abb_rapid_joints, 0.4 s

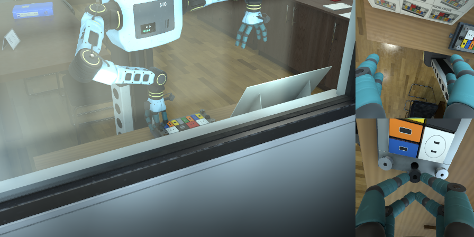R joints 72 41 -116 125 -125 74 -88, 286 -133 72, 1 -8 -100, 100 3 1, 15, tips 19 -15 130, 19 16 130, -19 7 129, -19 -5 128. L joints 117 98 -103 133 -83 103 -54, 322 361 337, 0 0 -100, 0 -100 0, 112, tips 19 66 131, 19 -66 131, -19 -66 131, -19 66 131. Torso joints 788. Base. Camera 1538 -896 966, -71 49 -51, 59 81 -3
T_ROB_R: MoveAbsJ [71.5,40.9,-115.5,125.0,-125.3,74.1,-87.7], vmax, fine, tool0;
T_ROB_R: g_MoveTo 15.3;
T_ROB_R: Set_thumb [18.8,-15.3,130.0];
T_ROB_R: Set_index [18.6,16.2,130.2];
T_ROB_R: Set_middle [-18.6,6.7,128.5];
T_ROB_R: Set_ring [-18.6,-5.1,128.4];
T_ROB_L: MoveAbsJ [117.4,97.7,-102.8,132.6,-82.8,102.9,-53.9], vmax, fine, tool0;
T_ROB_L: g_MoveTo 111.7;
T_ROB_L: Set_thumb [18.6,66.1,131.0];
T_ROB_L: Set_index [18.6,-66.1,131.1];
T_ROB_L: Set_middle [-18.6,-66.1,131.1];
T_ROB_L: Set_ring [-18.6,66.1,131.0];
Set_torso [788.5];
Set_base [0.0,0.0,0.0];

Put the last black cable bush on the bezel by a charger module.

T_ROB_R: MoveAbsJ [72.6,38.0,-116.3,123.5,-124.5,73.7,-95.7], vmax, fine, tool0;
T_ROB_R: g_MoveTo 0.3;
T_ROB_R: Set_thumb [18.9,-7.0,126.8];
T_ROB_R: Set_index [18.6,2.4,124.5];
T_ROB_R: Set_middle [-18.6,-1.8,124.4];
T_ROB_R: Set_ring [-18.6,3.1,124.2];
T_ROB_L: MoveAbsJ [117.4,97.8,-102.8,132.6,-82.8,102.9,-54.0], vmax, fine, tool0;
Set_base [0.1,0.0,0.0];
